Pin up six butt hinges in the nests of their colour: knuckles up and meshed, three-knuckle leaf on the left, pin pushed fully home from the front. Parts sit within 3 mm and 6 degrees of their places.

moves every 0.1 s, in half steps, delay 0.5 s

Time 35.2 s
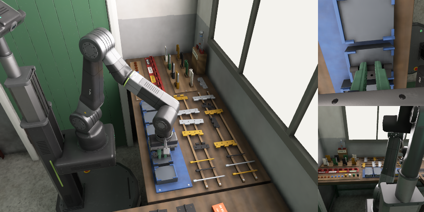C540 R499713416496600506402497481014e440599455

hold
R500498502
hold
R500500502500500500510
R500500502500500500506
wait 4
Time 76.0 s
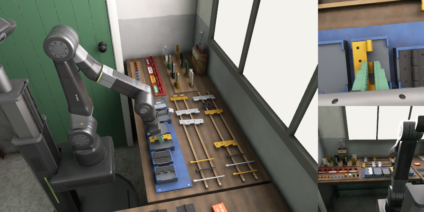C540 R498709438528596507520501402010e413592444

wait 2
R500502500
R498506500498500504500
R498510498499500506500
R498510500498502504500
R500508500
R502504502500500502500
R504500502
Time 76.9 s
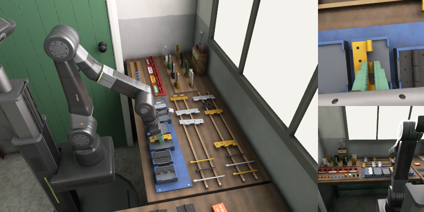C540 R498710438528596507520501402010e413592444

R504500500500500498500
R502502500501500494500
R502504500501500494500
R502504500501500494500
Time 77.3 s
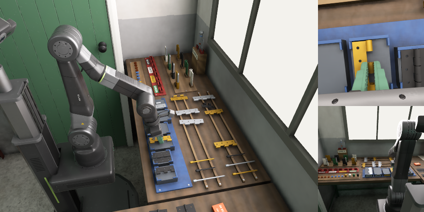C540 R498712438525597505519501402010e416592444

hold
hold
R500500500500500500500
hold
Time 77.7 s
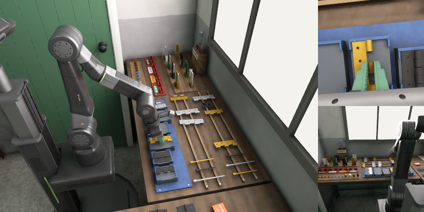C540 R499712438526596506519501402010e417592444

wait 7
R500500500500500500510
hold
hold
hold
hold
hold
R500492500
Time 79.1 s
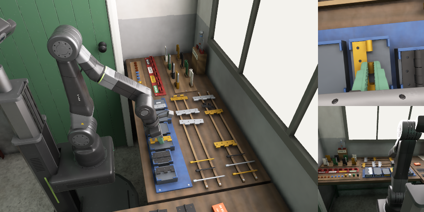C540 R499712438528596507519501402010e416592444

R500480502
R514472515498502502500
R536474539497504508500
R557484563497506514500
R572494579498508518500
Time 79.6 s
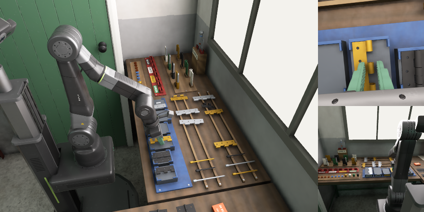C540 R499712438528596507519501402020e416592444

R581500588496508521500
R584502590496508522500
R577502583498508520500
R566500572500506516500
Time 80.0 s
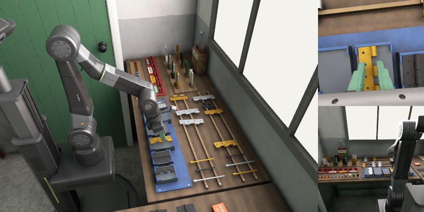C540 R502707442526596505518501402020e416592445

R548502553499504512500
R527508531501504506500
R512510515500502502500
hold
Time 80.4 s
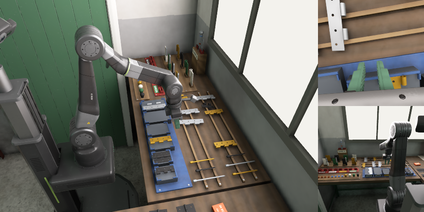C540 R517706458513599501512500401020e437596453

hold
hold
hold
hold
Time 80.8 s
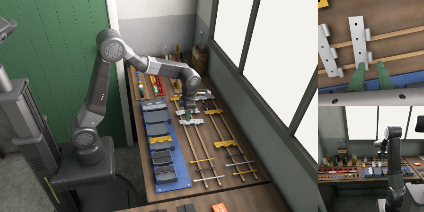C540 R531707472501600499508499400020e452602460

R498498498
hold
R498496498
hold
R498498498
R498502498
R498512498
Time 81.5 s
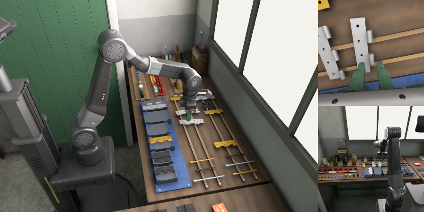C540 R531708473500600500507500400020e452603461

R498522498
R498534498502500500500
R498542498
R498534498
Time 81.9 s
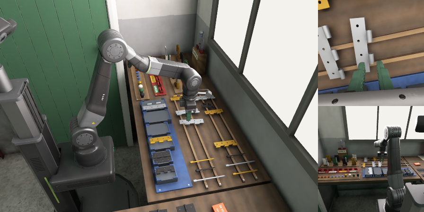C540 R531708473500600500507500400020e452603461

R500520500
R498510500
hold
hold
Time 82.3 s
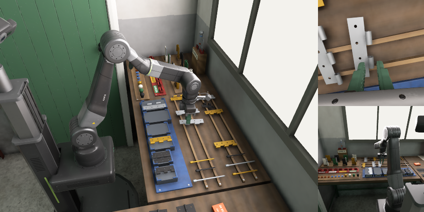C540 R531715473500600500507500400020e454604461

hold
R498502498
hold
hold
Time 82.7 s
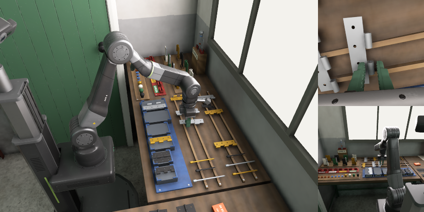C540 R532719473500600501507500400020e457605462

R496502498500500500479
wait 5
R498494498
R498480498
R494462501498488500500
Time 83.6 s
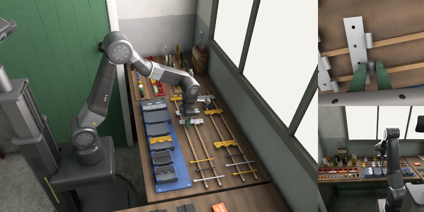C540 R531719473500600501507501400017e457605462

R486446505500464500500
R479450508500440500500
R471468509500424500500
R469486509500416500500
R467494509500412500500
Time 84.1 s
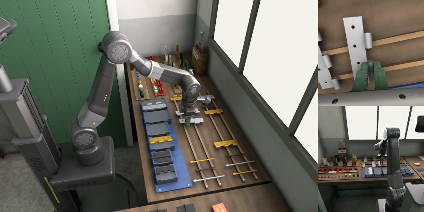C540 R531716473500600500509500400010e456605462

R467498509500412500500
R467498509502414500500
R467498511502412500500
R467498509500412500500
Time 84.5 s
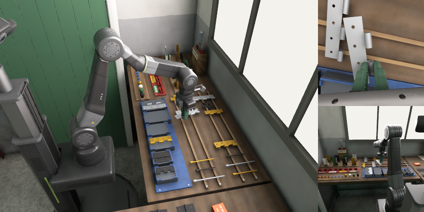C540 R526708475500600500554500416010e449601460

R469498509500412500500
R467498509500412500500
R467498509500412500500
R469500509500412500500
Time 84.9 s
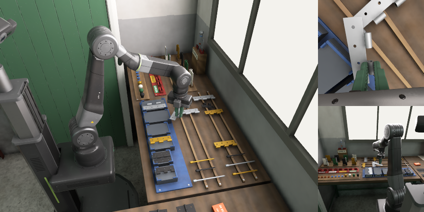C540 R519707477500600501595500468010e444599460

R469498509500414500500
R467498509500414500500
R467498511500412500500
R469498509500412502500
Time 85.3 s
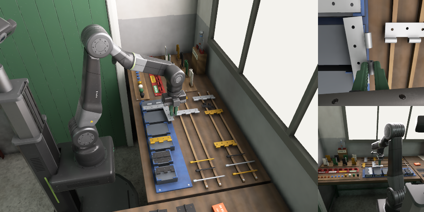C540 R512707479499600500594501535010e439598459

R471500509500418502500
R475500507502428500500
R481502506502444500500
R486510503500462500500
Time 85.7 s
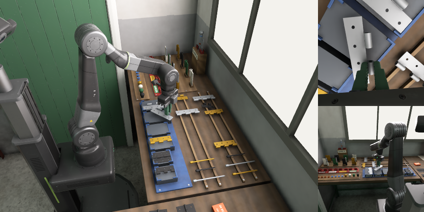C540 R506707481500600499559501581010e434596459

R492512503500478500500
R496506500500490500500
hold
hold
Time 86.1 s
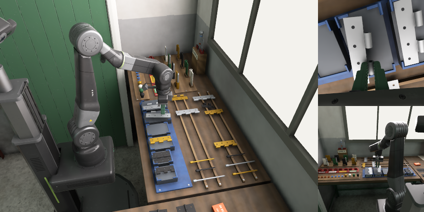C540 R499708484500600500495500600010e430595458

R498502498
R498506498498500504500
R498508498
R498508498498500504500
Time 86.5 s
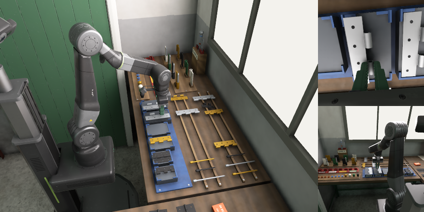C540 R498710484500600500480500598010e429595458

R498508498
R502506500500500502500
R504502500
R504500500500500498500
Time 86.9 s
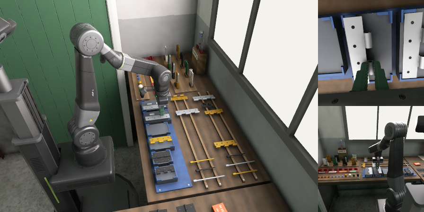C540 R498711484498600499480501598010e430595458

R502500500
R502502500502500496500
R502502500501500494500
hold
